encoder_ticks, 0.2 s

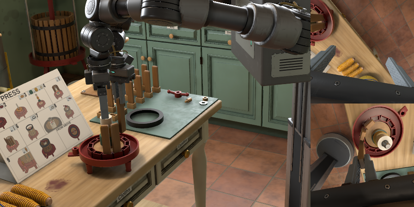R joints 105 6 -115 88 -67 15 -62, 543 -70 258, 0 0 -100, 81 -58 0, 11. L joints 110 14 -113 80 -75 22 155, 594 152 331, 0 0 -100, 0 100 0, 110. Torso joints 850. Base. Camera 573 1552 916, -8 -92 -39, -99 12 -6
3239,2116,744,3049,1281,2224,1339,11,3301,2202,759,2955,1190,2304,3812,110,850,0,0,2048

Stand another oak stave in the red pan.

3193,2111,726,3036,1305,2183,1334,0,3302,2203,760,2957,1190,2303,3813,110,850,0,0,2048
